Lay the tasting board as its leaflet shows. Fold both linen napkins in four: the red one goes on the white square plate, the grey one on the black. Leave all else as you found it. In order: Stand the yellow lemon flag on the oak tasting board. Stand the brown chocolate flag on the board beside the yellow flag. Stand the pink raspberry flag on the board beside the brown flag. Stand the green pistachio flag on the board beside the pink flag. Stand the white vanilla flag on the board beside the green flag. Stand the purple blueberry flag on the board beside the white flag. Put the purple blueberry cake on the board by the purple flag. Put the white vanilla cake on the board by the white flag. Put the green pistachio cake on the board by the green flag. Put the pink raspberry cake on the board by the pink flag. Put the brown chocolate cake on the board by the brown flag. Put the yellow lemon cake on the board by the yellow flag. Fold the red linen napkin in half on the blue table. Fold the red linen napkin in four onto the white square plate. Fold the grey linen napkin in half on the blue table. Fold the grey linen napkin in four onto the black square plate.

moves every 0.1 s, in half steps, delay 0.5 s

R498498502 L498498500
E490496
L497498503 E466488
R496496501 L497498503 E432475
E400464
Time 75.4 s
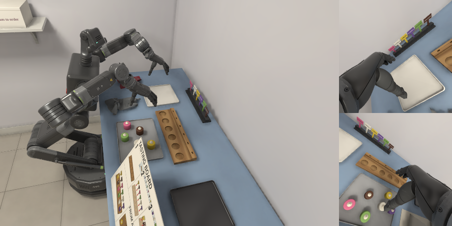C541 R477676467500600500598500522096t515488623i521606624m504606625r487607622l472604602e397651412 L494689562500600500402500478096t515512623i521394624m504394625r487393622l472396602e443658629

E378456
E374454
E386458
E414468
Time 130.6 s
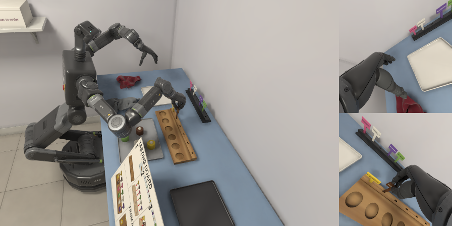C541 R526711504504600501591495541000t515540624i523555625m505552626r490543556l478542551e451694441 L475689594500600500408500460096t515512623i521394624m504394625r487393622l472396602e412658651

R498510500
R496508501
R496506502
R498506500
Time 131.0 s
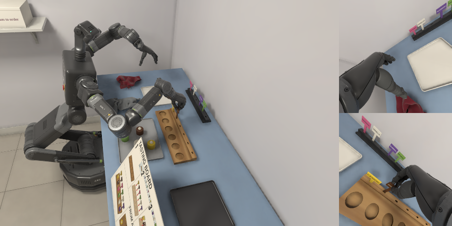C541 R526712504504600501591495541000t515540624i523555625m505552626r490543556l478542551e451694441 L475689594500600500408500460096t515512623i521394624m504394625r487393622l472396602e412658651

hold
hold
R496496502
hold
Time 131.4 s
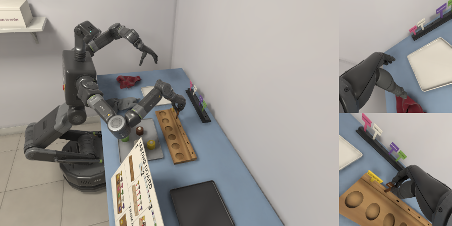C541 R526715504504600501591495541000t515540624i523555625m505552626r490543556l478542551e451695441 L475689594500600500408500460096t515512623i521394624m504394625r487393622l472396602e412658651

Rt501514495i499494498m500492496
Rt500505499i500498500m500497499
Rt500499500i500501500m500501500
Rt500499500m500501500
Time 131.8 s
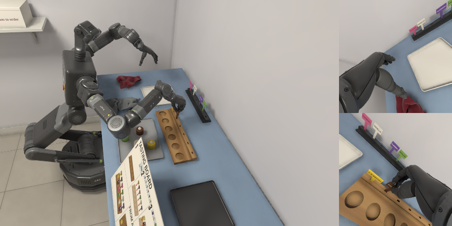C541 R526716504504600501591496541000t515540624i523555625m505552626r490543556l478542551e450695440 L475689594500600500408500460096t515512623i521394624m504394625r487393622l472396602e412658651

Rt500499499i500502499m500502499
Rt500498500i500503500m500502500
Rt500495500i500506500m500507500r500499501l500499501
Rt500489500i500511501m500512500r500497503
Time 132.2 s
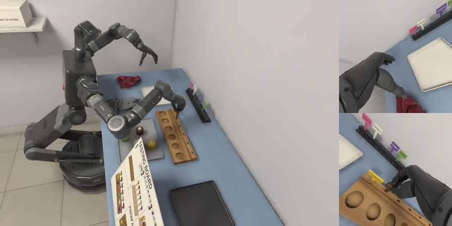C541 R526716504504600501591495541000t515539625i524555625m505553626r490543556l478542551e450695440 L475689594500600500408500460096t515512623i521394624m504394625r487393622l472396602e412658651

Rt500491500i500508501r500498506l500499504
Rm501506500l501499503
Ri500501500r500500503l501499506
Rr500500502l501499504
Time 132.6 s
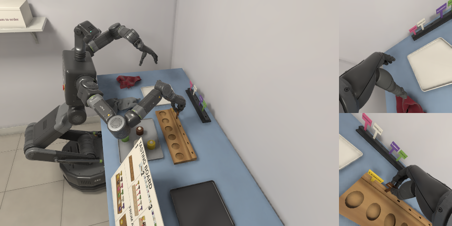C541 R526716504504600501591495541005t515536624i523558625m505556626r490542556l478542551e450695440 L475689594500600500408500460096t515512623i521394624m504394625r487393622l472396602e412658651

Rr500500502l501499504
Rr500500502l500500502
Rr500500502
Rr500500502
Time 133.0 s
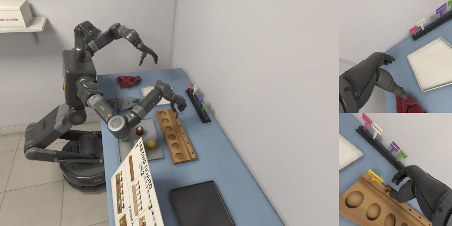C541 R526716504504600501591495541025t515527624i523567626m506567626r490540562l478540555e450695440 L475689594500600500408500460096t515512623i521394624m504394625r487393622l472396602e412658651

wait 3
R498498500
R500498500
hold
R498496500
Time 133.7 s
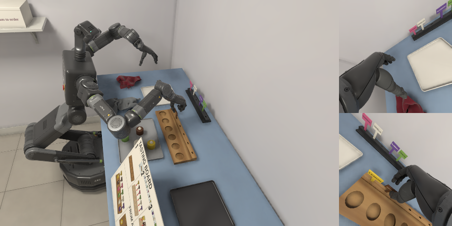C541 R526716504504600501591495541026t515526624i523567626m506567626r490540566l478539559e450695440 L475689594500600500408500460096t515512623i521394624m504394625r487393622l472396602e412658651

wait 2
R498480502
R498466500
R496458501
R499462504
R505472520
R511486535500502500500
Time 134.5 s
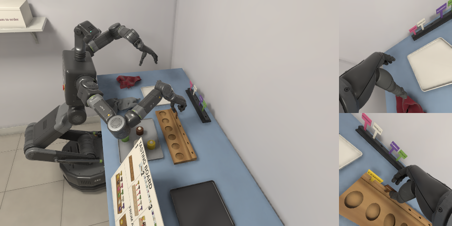C541 R527716504504600501591495541026t515526624i523567626m506567626r490540566l478539559e450695440 L475689594500600500408500460096t515512623i521394624m504394625r487393622l472396602e412658651

R515496551
R518498558500504500500
R519498566500504500500
R519496572500504500500
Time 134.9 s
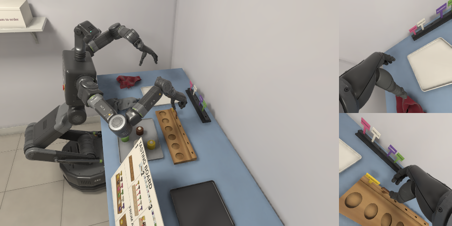C541 R527709504504600502591495541026t515526624i523567626m506567626r490540566l478539559e452694442 L475689594500600500408500460096t515512623i521394624m504394625r487393622l472396602e412658651

R522496576500504500500
R524496580498504502500
R525496583498506502500e540492577
R525496585e536488578
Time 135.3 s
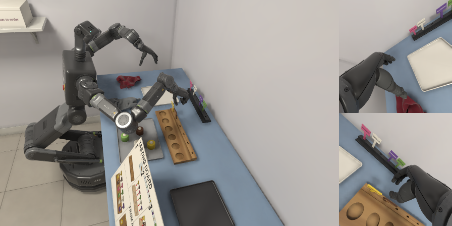C541 R530708513504600502592496539026t515526624i523567626m506567626r490540566l478539559e459695450 L475689595500600500408500460096t515512623i521394624m504394625r487393622l472396602e412658651

R525496587500506500500
R527496587
R527496587500506500500
R527496585
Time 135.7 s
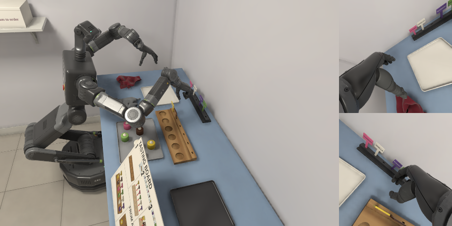C541 R535708528503600501593497537026t515526624i523567626m506567626r490540566l478539559e468696463 L475689594500600500408500460096t515512623i521394624m504394625r487393622l472396602e412658651

R525496585500504498500
R524496580500506500500
R522496576500506500500
R521496572
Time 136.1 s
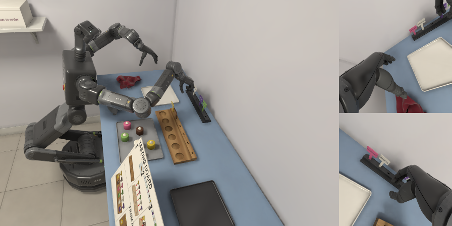C541 R541707546501600501594499533026t515526624i523567626m506567626r490540566l478539559e475693480 L475689594500600500408500460096t515512623i521394624m504394625r487393622l472396602e412658651

R519496568500504498500
R518496560500504500500
R515496553500504500500
R514496545
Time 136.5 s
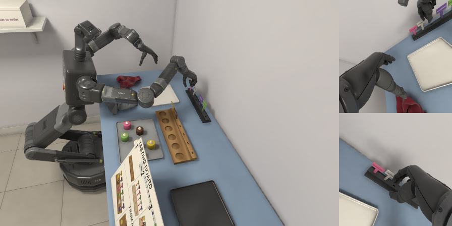C541 R547707563500600500595500530026t515526624i523567626m506567626r490540566l478539559e478690499 L475689595500600500408500460096t515512623i521394624m504394625r487393622l472396602e412658651

R507496525
R501496508
hold
hold
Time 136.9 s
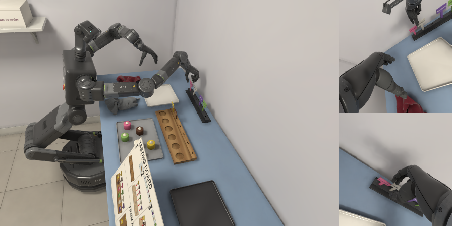C541 R552707577500600500596500527026t515526624i523567626m506567626r490540566l478539559e477685516 L475689595500600500408500460096t515512623i521394624m504394625r487393622l472396602e412658651

hold
hold
R496498499
hold
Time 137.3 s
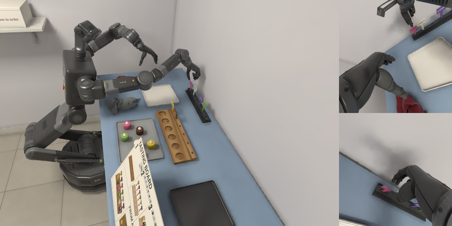C541 R554707583500600500597500526026t515526624i523567626m506567626r490540566l478539559e474681526 L475689595500600500408500460096t515512623i521394624m504394625r487393622l472396602e412658651

R496498497
R496498499
hold
hold
R496508499
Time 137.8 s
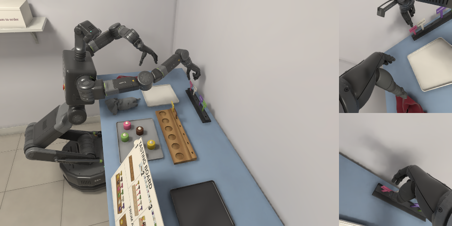C541 R554707583500600500597500526026t515526624i523567626m506567626r490540566l478539559e475681525 L475689595500600500408500460096t515512623i521394624m504394625r487393622l472396602e412658651

R496518499
R498528498
R500530500
R500530500
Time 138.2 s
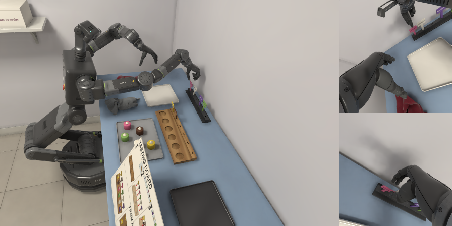C541 R554707583500600500597500526026t515526624i523567626m506567626r490540566l478539559e475681525 L475689595500600500408500460096t515512623i521394624m504394625r487393622l472396602e412658651

R498522500
R496512501
hold
R498498498
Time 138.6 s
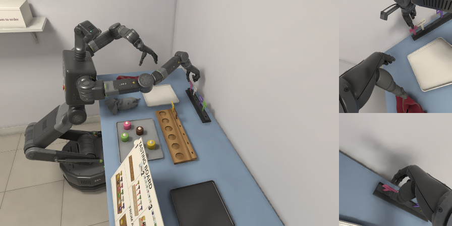C541 R554712583500600500597500526026t515526624i523567626m506567626r490540566l478539559e475684524 L475689595500600500408500460096t515512623i521394624m504394625r487393622l472396602e412658651

Rt500503500i500497500m500496500
Rt500505500i500495500m500494500
Rt500505500i500495500m500494500
Rt500504500i500494500m500494500
